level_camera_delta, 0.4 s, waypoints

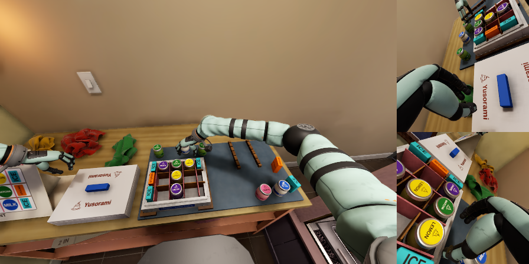R -51 512 387, -1 100 -1, -100 -1 10, 56, tips 13 5 105, 17 74 105, 4 73 106. L -492 442 259, 0 100 0, -75 0 -66, 15, tips 13 -25 104, 18 -53 106, 3 -54 105. Base. Camera 645, 0 69 72, 100 -1 0

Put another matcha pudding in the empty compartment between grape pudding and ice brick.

R579505594501512499500t500500500i500500500m500500500 L500500500500500500499t500501500i500499500m499500500 B500500500
